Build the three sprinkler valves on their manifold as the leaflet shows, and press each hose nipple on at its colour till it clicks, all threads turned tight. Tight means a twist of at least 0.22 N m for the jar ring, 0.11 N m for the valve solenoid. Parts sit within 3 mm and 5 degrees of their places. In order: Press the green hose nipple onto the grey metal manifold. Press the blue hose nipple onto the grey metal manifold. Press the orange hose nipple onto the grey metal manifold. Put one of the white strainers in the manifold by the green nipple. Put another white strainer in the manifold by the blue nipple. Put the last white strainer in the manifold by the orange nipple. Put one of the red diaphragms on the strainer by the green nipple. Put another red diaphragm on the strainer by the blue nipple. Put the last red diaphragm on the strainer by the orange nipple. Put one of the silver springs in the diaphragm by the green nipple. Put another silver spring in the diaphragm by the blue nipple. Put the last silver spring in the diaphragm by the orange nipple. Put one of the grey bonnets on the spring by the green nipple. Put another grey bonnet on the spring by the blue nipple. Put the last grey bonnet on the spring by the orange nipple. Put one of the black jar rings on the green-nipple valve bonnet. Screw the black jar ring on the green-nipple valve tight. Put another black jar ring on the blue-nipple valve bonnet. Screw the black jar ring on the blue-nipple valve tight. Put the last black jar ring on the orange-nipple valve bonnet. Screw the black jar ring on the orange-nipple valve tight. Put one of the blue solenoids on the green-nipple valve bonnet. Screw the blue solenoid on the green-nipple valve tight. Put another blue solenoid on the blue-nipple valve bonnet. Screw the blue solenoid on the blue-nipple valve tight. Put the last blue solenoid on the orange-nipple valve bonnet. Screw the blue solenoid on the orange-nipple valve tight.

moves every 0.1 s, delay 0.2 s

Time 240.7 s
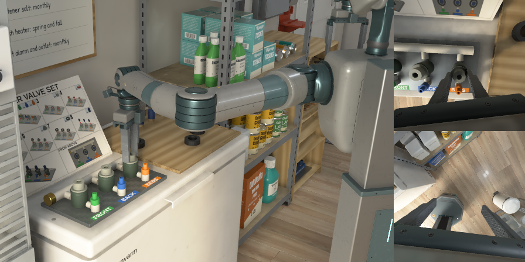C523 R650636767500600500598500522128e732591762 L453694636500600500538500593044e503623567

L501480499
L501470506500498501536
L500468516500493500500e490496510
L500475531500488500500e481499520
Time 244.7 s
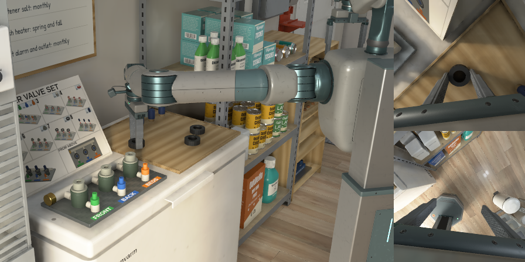C523 R650636767500600500598500522128e732591762 L452708695500600500462500592059e477625614

L500457495
L499449489500499500500
L497451480500495500500
L495461472500490500500e505499483
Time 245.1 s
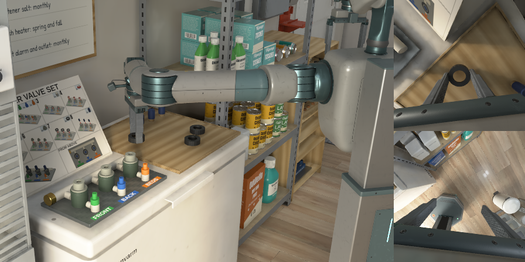C523 R650636767500600500598500522128e732591762 L452700694500600500462500592059e478624613

L492474462499485500500
L490483455500481500500
L488491448499479500500
L487495444500478500500
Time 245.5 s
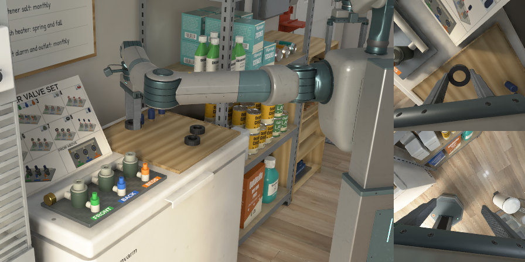C523 R650636767500600500598500522128e732591762 L449685683500600500449500586059e481623602

L486498441500478500500
L486499440500478500500e520497465
L486499441499478500500e520499468
L486499441499478501500e520499470
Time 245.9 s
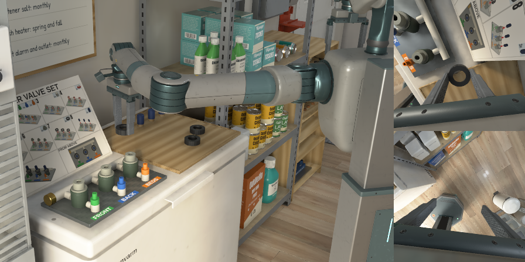C523 R650636767500600500598500522128e732591762 L444683666500600500430500571059e486621591

L487499441499478501500e519498473
L487498441500478500500
L486498441500478500500
L486499441500478500500
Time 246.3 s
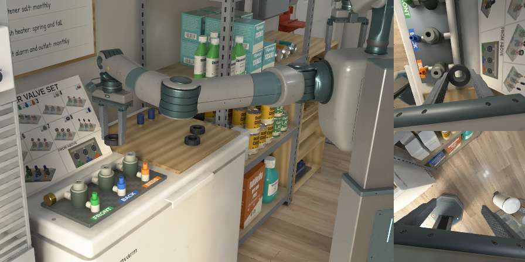C523 R650636767500600500598500522128e732591762 L437684642500600500411500546059e495620577

L486499441499479501500
L486499441499479501500
L486498441499478501500e511501488
L487498441500478500500
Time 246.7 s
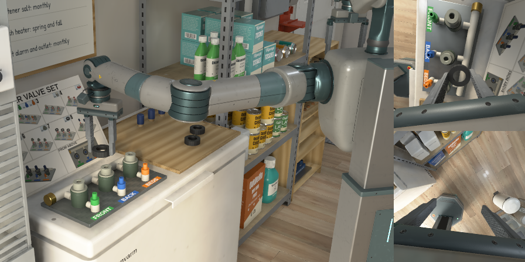C523 R650636767500600500598500522128e732591762 L431684623500600500403500523059e500619572

L487499442500479500500
L488499446500480500500
L490499456499484501500
L493498467499488501500
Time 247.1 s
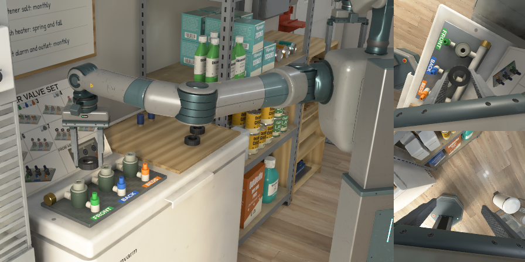C523 R650636767500600500598500522128e732591762 L425684599501600501400501492059e504619567

L496498481499493501500
hold
hold
hold
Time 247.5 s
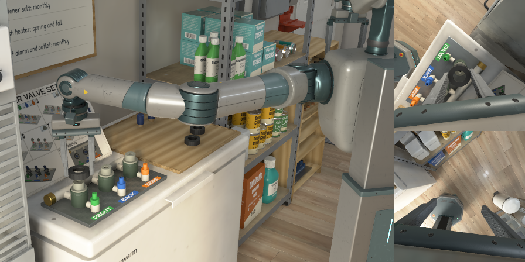C523 R650636767500600500598500522128e732591762 L422683589500600500402500478059e504619567

hold
hold
L502507499
L502515499
L501519499
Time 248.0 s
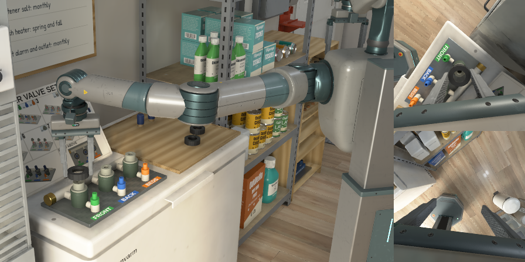C523 R650636767500600500598500522128e732591762 L421684588500600500403500478059e504618567

L501518500
L501514500
L501511500
L501509499
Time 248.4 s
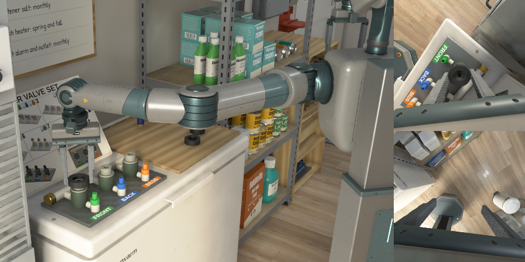C523 R650636767500600500598500522128e732591762 L421691588500600500403500478059e504621567

L501508499
L502505499
hold
hold
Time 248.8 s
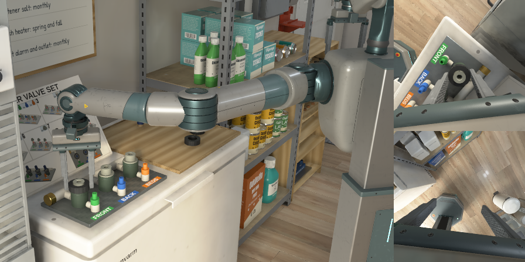C523 R650636767500600500598500522128e732591762 L421694588500600500403500478059e504623567

L501502499500522500500
L501502499500543500500
L502502499500557500500
L502502499500560500500
L502502499500562500500
